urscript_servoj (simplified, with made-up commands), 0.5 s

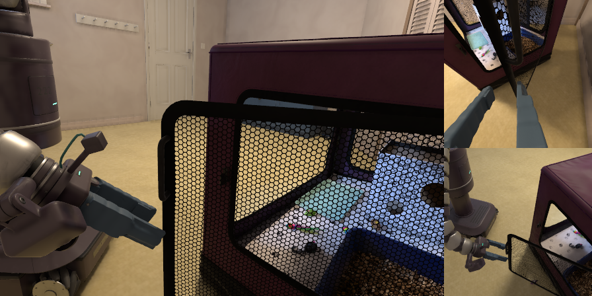R joints 51 35 7 6 64 21 56, 587 -458 475, 72 28 -64, 37 -93 1, 60. Torso joints 13. Camera 687 -844 759, 3 96 -29, 100 -2 5
servoj([0.8828, 0.6188, 0.1213, 0.1095, 1.1143, 0.3743, 0.9781])
rq_move(122)
set_torso([0.013])

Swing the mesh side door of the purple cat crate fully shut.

servoj([0.8549, 0.5941, 0.0951, 0.1774, 1.2351, 0.3502, 0.7282])
rq_move(121)
